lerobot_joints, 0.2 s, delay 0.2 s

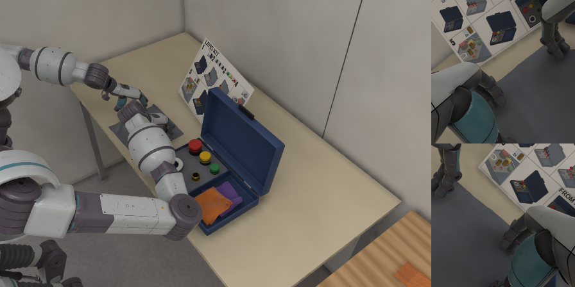R joints 85 21 -74 110 25 -91 70, 672 106 28, 0 0 -100, 99 12 0, 61, tips 21 17 153, 30 99 154, 6 99 155. L joints 90 70 -77 120 48 -55 49, 667 295 41, 0 -1 -100, -98 20 0, 62, tips 21 -16 153, 30 -99 154, 6 -99 155. Torso joints 419. Base. Camera 71 -986 1263, 45 53 -72, 78 -63 2
{"right_j1.pos": 84.8, "right_j2.pos": 21.2, "right_j3.pos": -73.6, "right_j4.pos": 110.3, "right_j5.pos": 25.5, "right_j6.pos": -90.9, "right_j7.pos": 69.7, "right_grip.pos": 52, "right_thumb_x.pos": 21.3, "right_thumb_y.pos": 17.1, "right_thumb_z.pos": 153.3, "right_index_x.pos": 29.9, "right_index_y.pos": 98.9, "right_index_z.pos": 154.4, "right_middle_x.pos": 5.7, "right_middle_y.pos": 99.1, "right_middle_z.pos": 154.6, "left_j1.pos": 89.9, "left_j2.pos": 70.2, "left_j3.pos": -77.3, "left_j4.pos": 120.0, "left_j5.pos": 47.6, "left_j6.pos": -54.8, "left_j7.pos": 48.8, "left_grip.pos": 52, "left_thumb_x.pos": 21.2, "left_thumb_y.pos": -16.4, "left_thumb_z.pos": 153.3, "left_index_x.pos": 30.0, "left_index_y.pos": -98.8, "left_index_z.pos": 154.4, "left_middle_x.pos": 5.9, "left_middle_y.pos": -99.0, "left_middle_z.pos": 154.7, "t1.pos": 418.7, "forward.pos": 0.0, "left.pos": 0.0, "turn_left.pos": 0.0}

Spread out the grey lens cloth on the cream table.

{"right_j1.pos": 84.5, "right_j2.pos": 21.3, "right_j3.pos": -73.8, "right_j4.pos": 110.2, "right_j5.pos": 25.2, "right_j6.pos": -90.7, "right_j7.pos": 69.8, "right_grip.pos": 52, "right_thumb_x.pos": 21.3, "right_thumb_y.pos": 16.8, "right_thumb_z.pos": 153.3, "right_index_x.pos": 29.9, "right_index_y.pos": 99.1, "right_index_z.pos": 154.4, "right_middle_x.pos": 5.8, "right_middle_y.pos": 99.1, "right_middle_z.pos": 154.5, "left_j1.pos": 88.7, "left_j2.pos": 68.8, "left_j3.pos": -77.3, "left_j4.pos": 118.7, "left_j5.pos": 44.8, "left_j6.pos": -55.8, "left_j7.pos": 51.9, "left_grip.pos": 52, "left_thumb_x.pos": 21.2, "left_thumb_y.pos": -16.1, "left_thumb_z.pos": 153.4, "left_index_x.pos": 30.0, "left_index_y.pos": -99.0, "left_index_z.pos": 154.4, "left_middle_x.pos": 5.9, "left_middle_y.pos": -99.1, "left_middle_z.pos": 154.7, "t1.pos": 418.7, "forward.pos": 0.0, "left.pos": -0.1, "turn_left.pos": 0.0}
